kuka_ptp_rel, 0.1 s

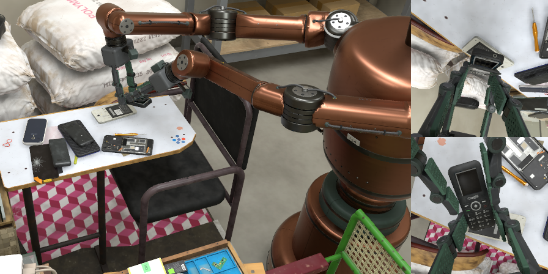R joints 73 54 -35 52 79 -107 65, 729 -465 84, -13 19 -97, 82 58 0, 46. L joints 104 -8 -83 48 69 -39 34, 706 -431 112, 40 -58 -71, 82 57 0, 46. Torso joints 229. Camera 1178 868 1116, -38 -66 -65, -90 41 11

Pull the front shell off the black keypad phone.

R: PTP_REL {A1 -0.01, A2 0.01, A3 0.01, A4 0.05, A5 0.00, A6 -0.01, A7 0.03}
R: GRIP(36.7)
L: PTP_REL {A1 -0.32, A2 2.23, A3 -0.14, A4 4.23, A5 -2.14, A6 -0.78, A7 2.79}
L: GRIP(36.7)
